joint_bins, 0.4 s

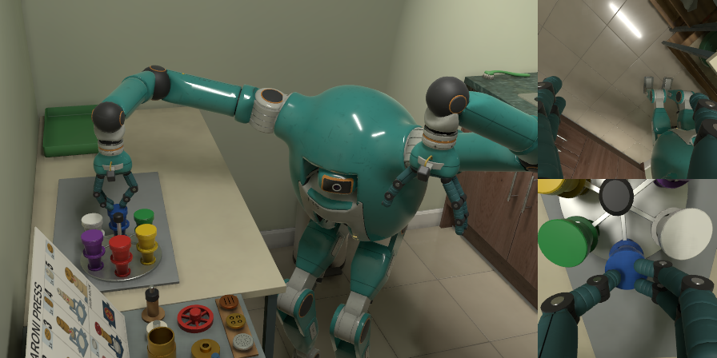R joints 113 90 -75 90 102 -93 71, 541 -396 888, -1 0 -100, 71 -70 -1, 13, tips 0 -15 145, 12 15 146, -12 14 146. L joints 155 92 -89 96 -62 115 -50, 446 341 1092, 0 0 -100, 0 -100 0, 126, tips 0 75 145, 12 -74 147, -12 -74 147. Torso joints 338. Base. Camera 1442 591 1692, -75 -45 -49, -54 84 5

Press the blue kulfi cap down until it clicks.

135 127 132 124 130 117 127 84 128 115 128 128 141 128 128 141 128 128 128 128 128 128 128 128 255 128 128 128 128 128 128 128 128 128 128 128 128 128
